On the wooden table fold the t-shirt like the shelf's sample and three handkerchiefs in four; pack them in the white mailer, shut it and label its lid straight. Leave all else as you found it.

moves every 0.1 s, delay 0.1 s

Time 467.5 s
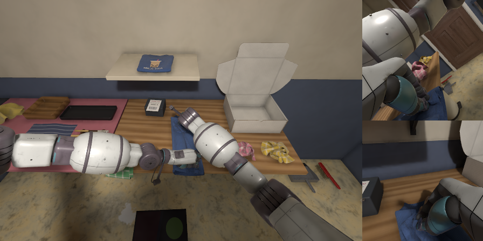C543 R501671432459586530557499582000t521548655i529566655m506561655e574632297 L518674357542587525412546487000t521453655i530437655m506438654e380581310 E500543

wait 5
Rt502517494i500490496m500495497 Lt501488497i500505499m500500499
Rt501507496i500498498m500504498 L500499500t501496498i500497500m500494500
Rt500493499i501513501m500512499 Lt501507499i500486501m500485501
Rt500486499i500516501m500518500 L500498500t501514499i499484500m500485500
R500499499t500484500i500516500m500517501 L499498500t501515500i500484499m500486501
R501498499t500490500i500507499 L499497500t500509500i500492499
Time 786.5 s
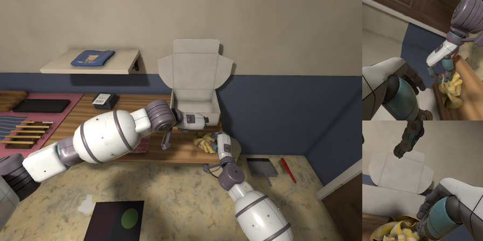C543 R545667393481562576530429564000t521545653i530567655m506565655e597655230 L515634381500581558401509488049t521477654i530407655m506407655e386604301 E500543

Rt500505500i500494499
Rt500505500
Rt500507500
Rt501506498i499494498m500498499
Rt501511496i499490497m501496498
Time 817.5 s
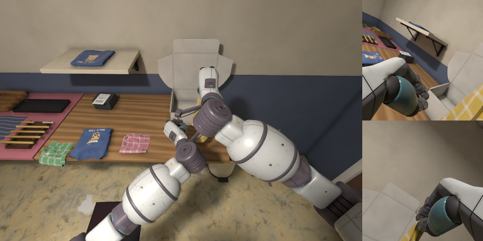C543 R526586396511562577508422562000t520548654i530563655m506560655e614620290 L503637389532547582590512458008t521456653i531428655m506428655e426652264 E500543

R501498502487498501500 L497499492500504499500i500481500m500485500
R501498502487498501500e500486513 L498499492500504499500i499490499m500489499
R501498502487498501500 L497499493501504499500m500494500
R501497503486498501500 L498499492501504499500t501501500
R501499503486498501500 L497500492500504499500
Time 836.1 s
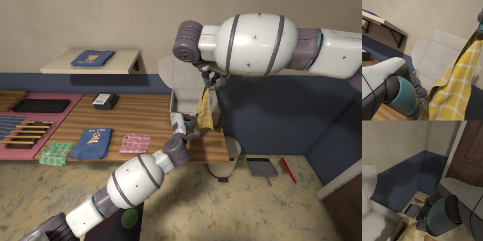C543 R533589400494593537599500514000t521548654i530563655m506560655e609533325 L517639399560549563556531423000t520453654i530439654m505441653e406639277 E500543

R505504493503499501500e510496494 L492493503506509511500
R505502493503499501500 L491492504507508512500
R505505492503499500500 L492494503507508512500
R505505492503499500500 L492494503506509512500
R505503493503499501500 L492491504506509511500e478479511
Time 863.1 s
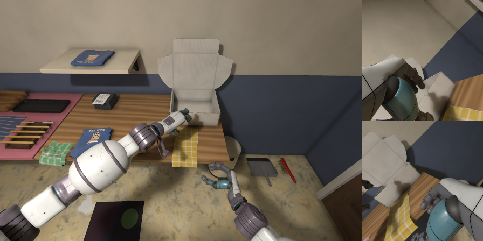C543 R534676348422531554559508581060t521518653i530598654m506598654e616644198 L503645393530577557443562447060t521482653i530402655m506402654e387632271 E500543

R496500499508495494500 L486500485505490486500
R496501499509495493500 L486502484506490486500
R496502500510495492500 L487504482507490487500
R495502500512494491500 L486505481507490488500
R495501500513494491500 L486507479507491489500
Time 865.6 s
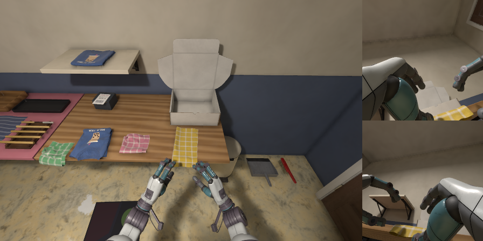C543 R520680351434512574502402518060t521518653i530598654m506598654e565662205 L492676351557510582497599490060t521482653i530402655m506402654e425660206 E500543

R495503502512502495500e504501515 L510518503505509500500
R496502501509502497500e503501512 L507513502504507500500
R498501500505501499500e502501507 L504507501
hold
hold
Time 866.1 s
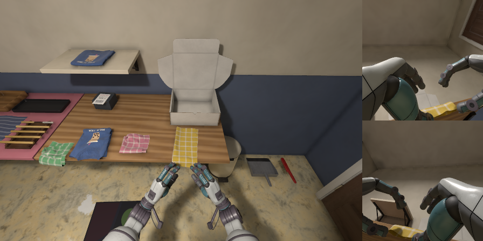C543 R518681351436505577497400504060t521518653i530598654m506598654e565662210 L496681352565505576497600496060t521482653i530402655m506402654e424660216 E500543

hold
R499502505t500499500i500501500m500501500e503500506 L501502505t500502500i500498500m500499500
R498504509t500495500i500504500m500504500e507500512 L502504510t500505500i500495500m500495500
R497505514i500505500m500505500e511500517 L503505515
R498505516500500499500e514499519 L502505516
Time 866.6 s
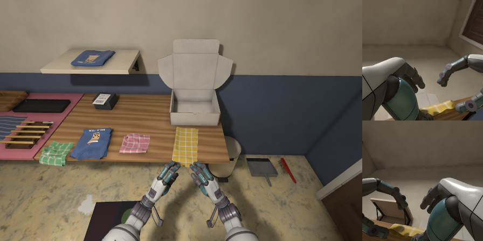C543 R517682355436505577497400504066t521515653i530601654m506602654e568662214 L497683355565505576497600496067t521486653i530398655m505398654e425661220 E500543

R497503517e514498521 L502502518
R498501517e515498522 L502501518
R499501517e514498521 L502501517
R500500517e508498518 L501501516
R500498516 L500498515
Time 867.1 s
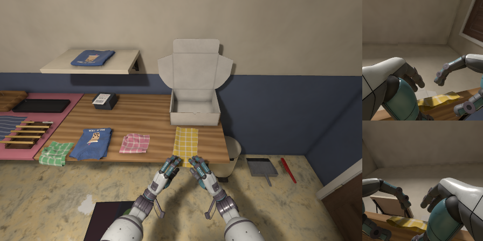C543 R516683363436505577497400504069t521513653i530603654m506603654e574661223 L497684363565505576497600496069t521487653i530397655m505397654e427661227 E500543

R499497512 L499497513
R500495508 L499494508
R500492503 L500491503
R500493498 L501493497
R500495493 L500495494
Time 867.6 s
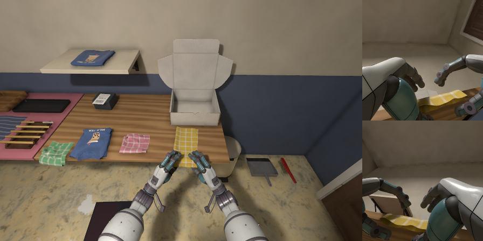C543 R516680367436505577497400504070t521513653i530603654m506603654e575661227 L497681368565506576496600496069t521487653i530397655m505397654e427661231 E500543

R500496491 L500496492
R500495491 L500495491
R500493492 L500494491
R500493492 L500493492
R500491493 L500492493
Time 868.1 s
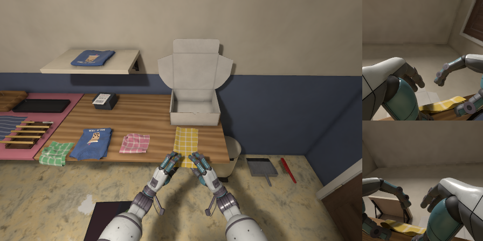C543 R516677363436505577496400504070t521513653i530603654m506603654e576661222 L497678363565506576496600496069t521487653i530397655m505397654e425661225 E500543

R500490494 L500490495
R501489496 L500489497
R500489498 L500489498
R500489501 L500489500
R499490502 L500490502
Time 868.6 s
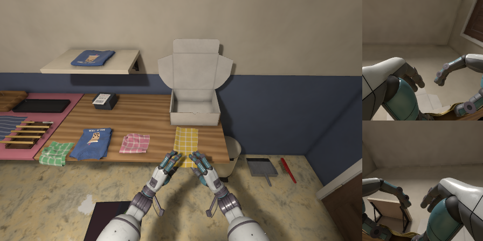C543 R516672361436505577496400504070t521513653i530603654m506603654e578661219 L497672362565506576496600496069t521487653i530397655m505397654e423660222 E500543

hold
hold
hold
hold
R500501501t500503500i500498500m500498500 Lt500497500i500502500m500502500
R500502501t500506500i500495500m500495500 L499502501t500494500i500505500m500505500
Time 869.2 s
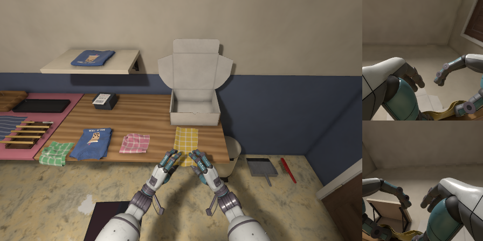C543 R516670362436505577497400504070t521513653i530603654m506603654e578661219 L497671362565505576496600496069t521487653i530397655m505397654e423660222 E500543

R500503501i500495500 L499503502t500494500
R500503501t500505500i500495500m500495500 L500503502t500495500i500505500m500505500
R500503502t500504500i500495500m500495500 L501503501t500496500i500505500m500505500
R500503501i500495500m500495500 L500503501t500497500i500505500m500505500
R500503501t500503500i500495500m500495500 L500503501t500497500i500505500m500505500
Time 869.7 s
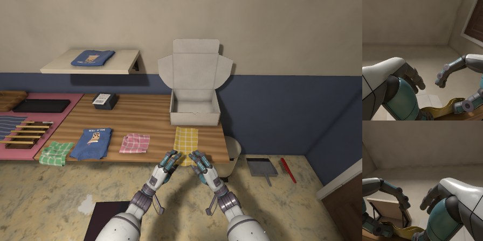C543 R516672362436505577497400504054t521521653i530595655m506595654e578661220 L497672363565505576497600496054t522479653i530405655m506405654e423660224 E500543

R500503501t500503500i500495500m500495500 L500503501t500496500i500505500m500505500
R500502501t500504500i500495500m500495500 L500504500t500496500i500505500m500505500
R500503500t500504500i500495500m500495500 L500503500t500496500i500505500m500505500
R500503500t500504500i500495500m500495500 L500503500t500496500i500505500m500505500
R500503500t500504500i500495500m500495500 L500502500t500496500i500505500m500504500
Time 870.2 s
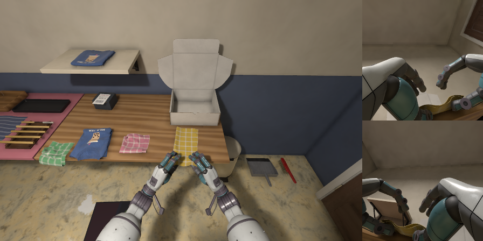C543 R516673363436505577497400504043t521525653i530588654m506588654e578661220 L497674363565505576496600496043t522475653i530412655m506412654e424660224 E500543

R500503500t500504500i500495500m500495500 L500503500t500496500i500505500m500504500
R500503500t500505500i500495500m500495500 L500503500t500495500i500505500m500504500
R500503500t500505500i500495500m500495500 L500503500t500495500i500505500m500504500
R500503500t500505500i500495500m500495500 L500503500t500495500i500505500m500505500
R500503500t500505500i500495500m500495500 L500503500t499495500i500505500m500504500
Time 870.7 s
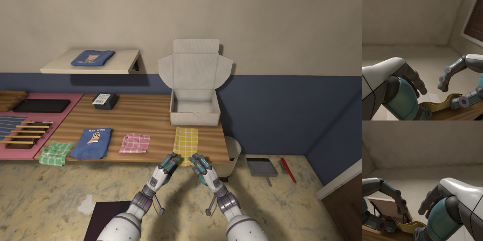C543 R516675363436505577497400504028t521532653i530580655m506580654e577661221 L497675363565505576496600496028t522468653i530420655m506419654e424661225 E500543

R500503500t500505500i500495500m500495500 L500503500t499495500i500505500m500505500
R500503500t500505500i500495500m500495500 L500503500t500495500i500505500m500505500
R500503500t500505500i500495500m500495500 L500503500t500495500i500505500m500505500
R500503500t500505500i500495500m500495500 L500502500t500495500i500505500m500505500
R500502500t500505500i500495500m500495500 L500502500t500495500i500506500m500505500
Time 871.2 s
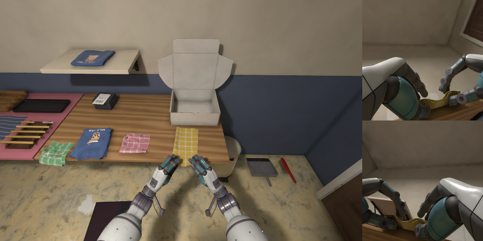C543 R516677363436505577497400504013t522539653i530573655m506573654e577661222 L497677363565505576496600496013t521461653i530428655m506426654e425661225 E500543

R500502500t500505500i500495500m500495500 L500503500t500495500i500506500m500505500
R500503500t500505500i500495500m500495500 L501503500t500495500i500506500m500505500
R500503500t500505500i500494500m500495500 L501503500t500495500i500506500m500505500
R500503500t500505500i500494500m500495500 L500503500t500495500i500506499m500505500
Rt499506500i500494499m500495500 Lt500494500i500505499m500505500
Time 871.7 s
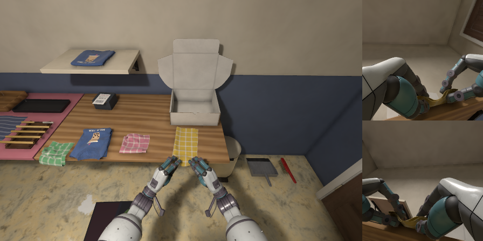C543 R516678363436505577497400504000t522546654i530566655m506566655e576661222 L497678363565505576496600496001t522455654i530435656m506433655e425661226 E500543

Rt500506500m500495500 Lt500493499m500505500
Rt500505499i500496499m500499500 Lt500496499i500503499m500501500
Rt501510497i500492497m500497498 Lt500489497i500509497m500503499
Rt502515495i499488496m500495497 Lt501483495i499511496m501505498
Rt502520494i499486495m500493497 Lt502479493i499512495m501506497
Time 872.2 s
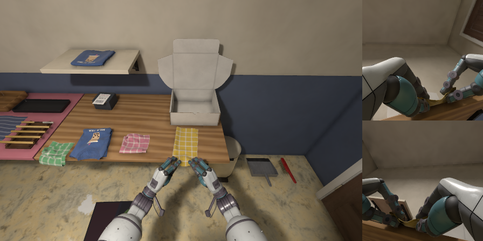C543 R516678363436505577497400504000t521546654i530564655m506563655e576661222 L497679363565505576496600496000t521455655i530437655m506436655e425661226 E500543

hold
hold
Lm500504498
Rt503520493
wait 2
R500498497499500500500 L500498496499500500500
R501496492497500500500 L500496492497500500500
R501494486495500500500 L500494486495500500500
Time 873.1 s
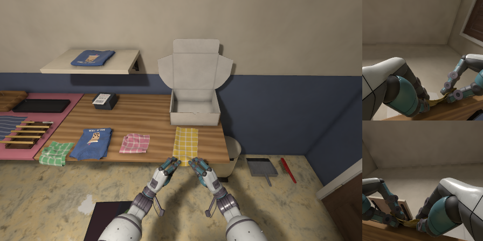C543 R516678362436506577497400505000t520546654i530563655m505561655e577661220 L497678362565506576496600495000t521455655i530438655m506438654e424661223 E500543

R501492483494500501500 L499492482494500500500
R500489482493500501500 L499490481493500500500
R500488483492501500500 L499489482492499500500
R501487484491501500500 L500487484491499499500
R501486485490501500500 L500485485491499499500
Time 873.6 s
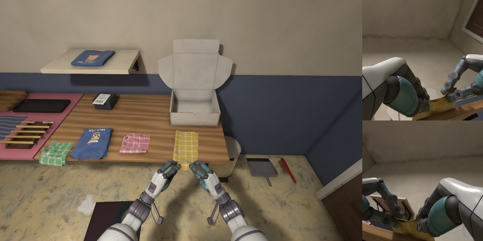C543 R517673353437516576497402518000t520546654i530563655m505561655e583659206 L497674353564516575496598482000t521455655i530438655m506439654e418659210 E500543

R500484487490501500500 L500484487491499500500
R500484489490501500500 L500484489490499501500
R500483493488501500500 L500484493488498500500
R500483497486502500500 L500483497487498500500
R500483500486502500500 L500483500486498500500
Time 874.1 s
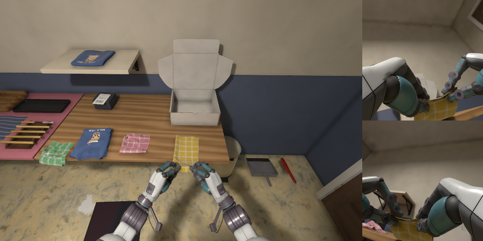C543 R517666348438529572497406535000t520547654i530563655m505561655e590656198 L497667348563529572497594465000t521456655i530438655m506439654e413657201 E500543

R500484503486501499500 L500483503486499501500
R501486506486501499500 L500485506486499501500
R501487509486501499500 L500487509486499501500
R500488510486501499500 L501488510486498500500
R500488511486501499500 L500488511486498501500
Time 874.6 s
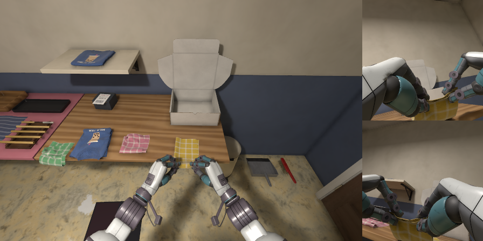C543 R517659350440550563497420560000t520547654i530563655m505561655e606650203 L497659350561549562496580440000t521456655i530438654m506439654e404654204 E500543

R501490511486501499500 L501489511485499501500
R501490512486501499500 L500489512485499501500
R501491513485501499500 L500491513486499501500
R501492514485501499500e527484539 L500493514486499501500
R501493514485501499500e525483541 L500493514486499501500
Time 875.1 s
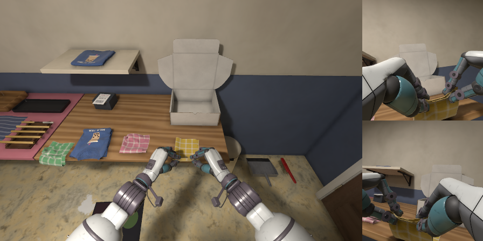C543 R517654356442565549498439579000t520547654i530563655m505562655e620644220 L498655356559565548497562421000t521456655i530438654m506439653e398652218 E500543

R501494514486501499500 L500493514485499501500e488493537
R500494514486500499500 L500494514485499501500
R500494515485500499500 L500494515486500501500
R501496516485500498500 L500495516486500501500
R501496516485500498500 L500496516485500501500
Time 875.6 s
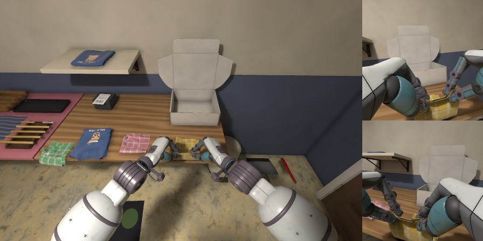C543 R517652362443576531498462592000t520547654i530563655m505562655e628635241 L498653362557576531497539408000t521455655i530438654m506439653e394649236 E500543

R501497516486500499500t503519494 L500497516485500501500
R501498517486500499500 L500497517485500501500
R501499517485500499500 L500498517485500501500
R501497517486500499500 L500498516486500501500
R501498513488500499500 L500499513489500501500
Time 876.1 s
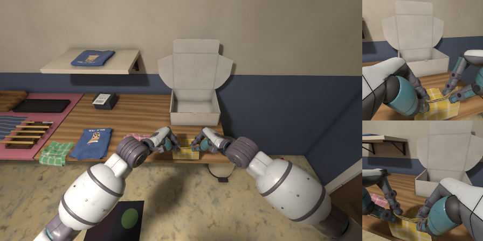C543 R517651370444583510498487599000t520547654i530563655m505562655e629628259 L498652370556582509497513401000t521455655i530438654m506439653e395644255 E500543

R501499509491500499500 L500498509492500501500
R501499504 L500499505495500501500
hold
hold
hold
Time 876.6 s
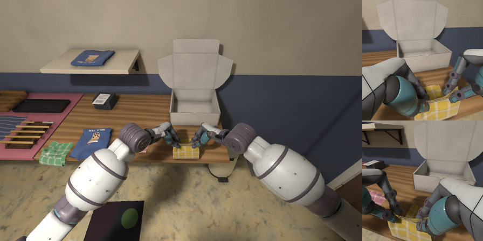C543 R518651373445584501497497600000t520547654i530563655m505562655e628627264 L498652373555584500496503400000t521455655i530438654m506439653e396643261 E500543

R500501504497500500500 L499501504498499500500
R500503508494500500500 L500502508494499500500
R501503514490500500500 L500503513490500500500
R501505516487500499500e492491526 L501505517488500501500
R501505518486500499500e490490529 L501505519487500501500
